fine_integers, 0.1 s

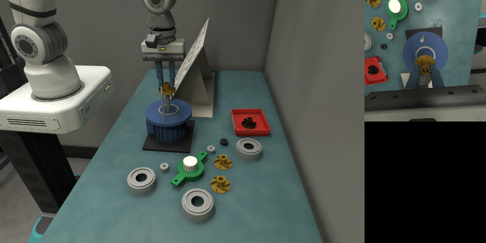R 434 -19 195, 0 0 -100, -100 -1 0, 22. Base. Camera 581 -628 491, -14 81 -57, 99 15 -3
43418,-1950,19468,22304,-22074,52,2169,0,0,0

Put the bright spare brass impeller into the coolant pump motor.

43427,-1942,19304,22307,-22078,63,0,10,2,0
